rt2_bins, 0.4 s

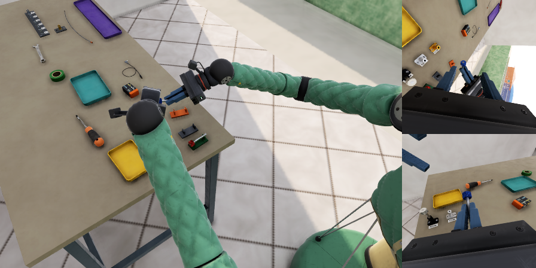R 810 -451 935, 89 26 -37, 34 -93 16, 6. L 851 -349 1029, 7 -83 -55, -23 -55 81, 57. Camera 719 282 1646, -2 -63 -78, -100 3 0

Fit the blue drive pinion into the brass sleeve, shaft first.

0 140 152 158 124 92 140 254 127 127 127 128 129 128 130
